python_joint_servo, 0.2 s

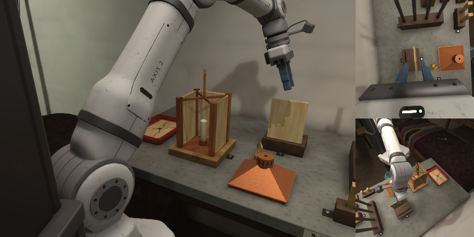R joints 35 34 70 -20 73 -95, 544 -424 944, -13 -31 -94, -91 41 -1, 33. Torso joints 323. Camera -267 -188 1137, 92 12 -36, 13 -99 -1
arm.servo_j([0.604, 0.591, 1.216, -0.355, 1.277, -1.653])
arm.gripper.move(0.033)
torso.move(0.323)

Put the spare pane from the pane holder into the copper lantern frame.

arm.servo_j([0.607, 0.610, 1.273, -0.364, 1.206, -1.627])
